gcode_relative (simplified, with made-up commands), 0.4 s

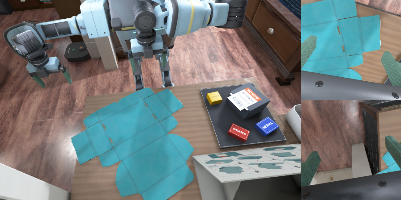R 378 -455 145, 0 0 -100, 0 100 0, 110. L 431 -39 211, 0 0 -100, 0 100 0, 110. Base. Camera 973 -73 708, -60 3 -80, 13 99 -7

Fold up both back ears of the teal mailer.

M100 (base) 5.6 -30.1 -0.4
